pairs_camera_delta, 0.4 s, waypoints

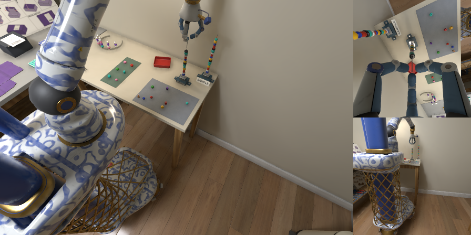R 50 -352 748, -6 54 84, -98 12 -14, 15, tips 0 -16 132, 14 8 132, -14 7 132. Base. Camera 1479, 6 -54 -84

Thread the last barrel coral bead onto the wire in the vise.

position x=+1 y=-7 z=-11 grip=+5 thumb thumb_x=+0 thumb_y=-3 thumb_z=+0 index index_x=+2 index_y=+0 index_z=+0 middle middle_x=-2 middle_y=+2 middle_z=+0 | base forward=+0 left=+0 turn_left=+0.0
